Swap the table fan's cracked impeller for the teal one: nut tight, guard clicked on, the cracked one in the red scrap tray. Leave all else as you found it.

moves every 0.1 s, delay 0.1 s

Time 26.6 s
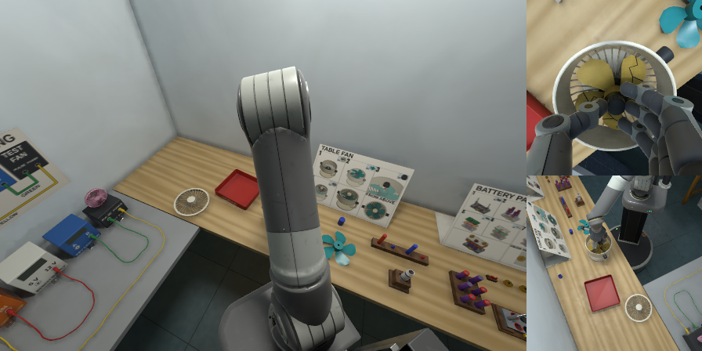C546 R527685381503600495551494414024t500479675i530516676m500526678r470517676e508539324 E473546

R500500498500443500500
R500500498500442500500
R501500498500442500500t500507498
R501500499500442500500
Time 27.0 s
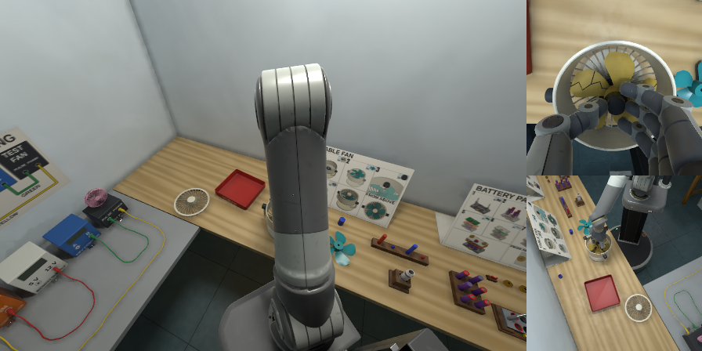C546 R526685381506600499598494484024t500478675i530516676m500526678r470516676e514537322 E473546

R501499499500443500500
R502500499500444501500
R502500500500446501500
R502500500500447500500
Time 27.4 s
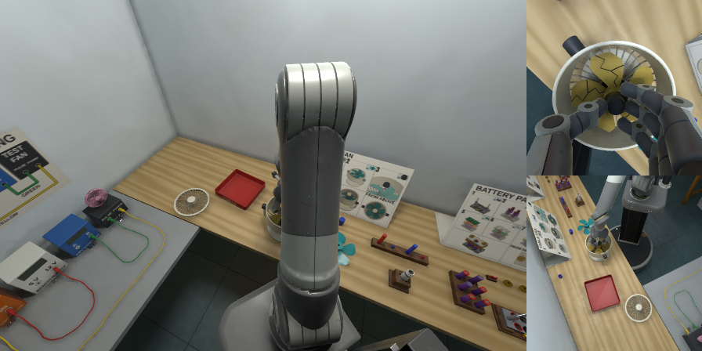C546 R527685380505600503583494556024t500478675i530516676m500526678r470516676e520535321 E473546

R502500500500448500500
R502500501500449500500e523500498
R501500501500449500500
R501500501500450501500
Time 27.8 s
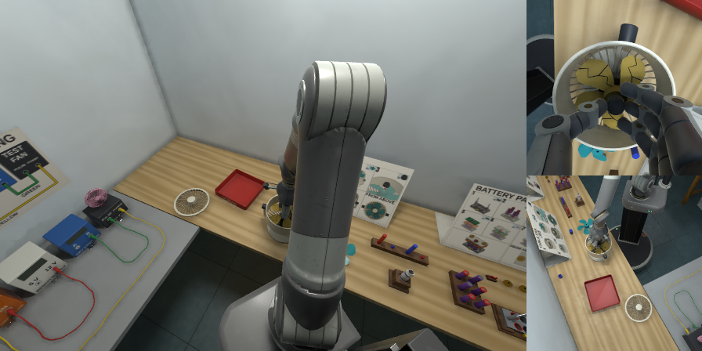C546 R527685380501600505507495600024t500478675i530516676m500525678r470516676e531535319 E473546

R501500502500450501500
R501500502500450500500
R501500502500450500500
R500500502500449500500
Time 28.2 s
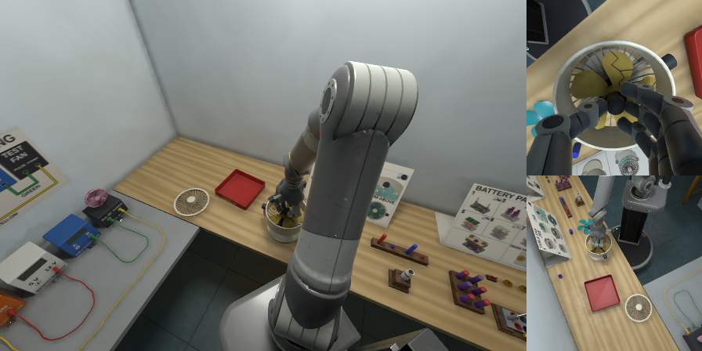C546 R527684380497600504436495577024t500478675i530516676m500525678r470516676e539536319 E473546

R500500502500448501500
R500500502500447501500
R499500502500446500500t500508497
R499500502500445500500
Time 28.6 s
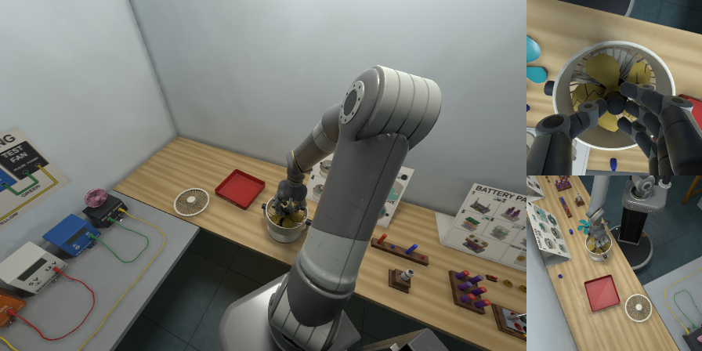C546 R528684381494600501400494507024t500478675i530516676m500525678r470516676e547539320 E473546

R498501502500445500500
R498500501500447500500
R498500501500453500500e517509504
R498500501500463500500t500505498m500494498
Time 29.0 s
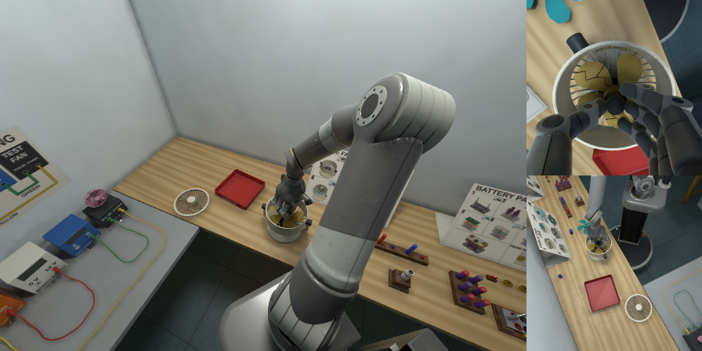C546 R528684381496600497427495432024t500478675i530516676m500525678r470516676e555542322 E473546

R499500500500479500500t500501500m500498500
R499501500500498500500t500499500i500501500m500501500r500501500
R499500499500520500500t500497500i500503500m500502500r500503500
R500500499500537500500t500496500i500504500m500503500r500504500
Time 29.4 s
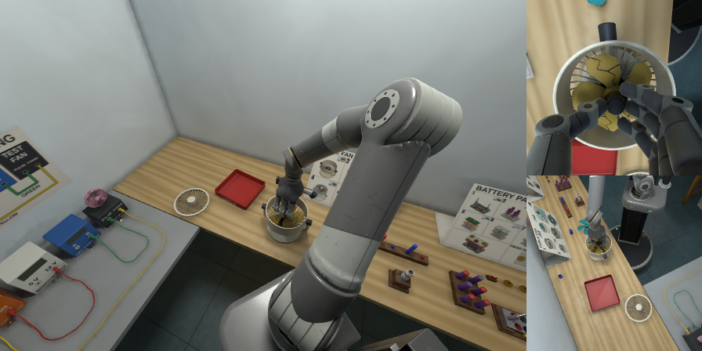C546 R527684381497600496442495419027t500477675i530517676m500527679r470517676e556543322 E473546

R501500498499548500500t500494500i500508501m500505500r500507501
R500500499500553500500t500493500i500509501m500503499r500508501
R500500499500555500500t500495500i500508501m500500499r500508501
R500500499500555500500i500505501r500506501
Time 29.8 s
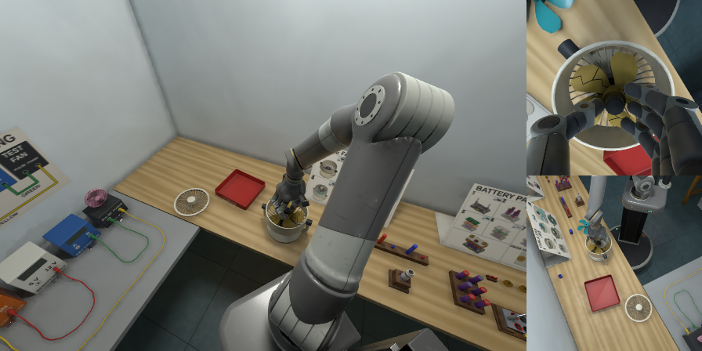C546 R527685381495600499402495480037t500470675i530525677m500531678r470524677e548539321 E473546

R500500499500554500500i500503501m500499500
R500499499500553500500r500502501
R500499499500551500500
R499500498500550500500
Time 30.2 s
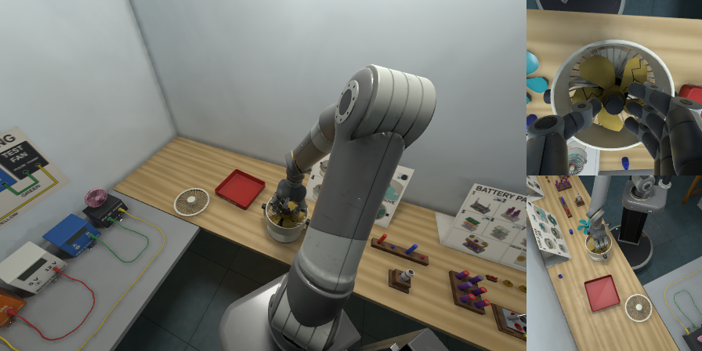C546 R527684381495600503419495558038t500468675i530529678m500530678r470529678e540536320 E473546

R499500499500550500500
R499500500500550500500
R499500500500550500500
R499500500500550499500
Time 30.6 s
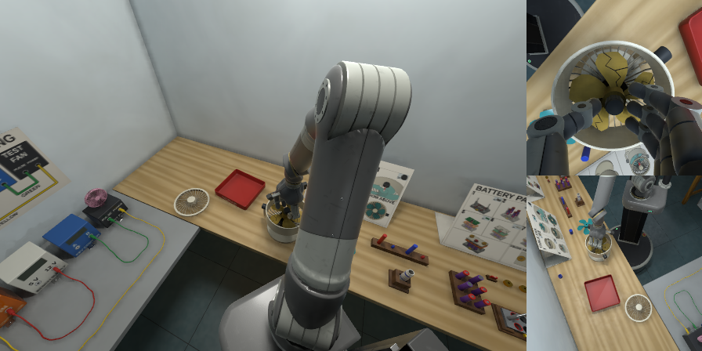C546 R527685380499600505483495598038t500468675i530529678m500529678r470529678e531535319 E473546

R499500500500550499500e484499501
R498500500500550500500
R499500500500551500500
R499500501500553500500
